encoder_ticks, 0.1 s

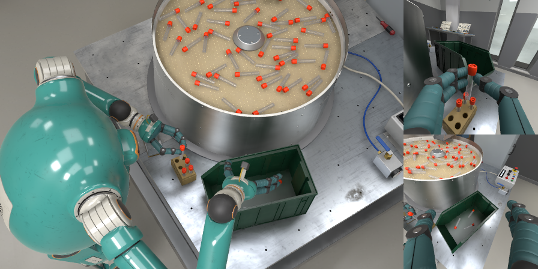R joints 36 69 12 134 -99 74 -84, 459 -227 1105, 65 50 -57, 68 -71 15, 126, tips 0 -75 146, 12 74 147, -12 74 147. L joints 5 43 -37 136 14 -17 106, 340 27 882, 61 -78 -14, -78 -62 8, 8, tips 0 12 145, 12 -13 146, -12 -12 146. Torso joints 455. Base. Camera 13 -798 2522, 22 45 -87, 93 -37 4
2454,2835,2188,3568,919,2888,1095,126,0,-75,146,12,74,147,-12,74,147,2110,2532,1622,3593,2207,1855,3253,8,0,12,145,12,-13,146,-12,-12,146,455,0,0,2048

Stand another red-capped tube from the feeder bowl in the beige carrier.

2455,2835,2185,3567,917,2888,1096,126,0,-75,146,12,74,147,-12,74,147,1975,2374,1648,3549,2081,1886,3191,0,0,2,140,12,-4,143,-12,-6,144,455,0,0,2048
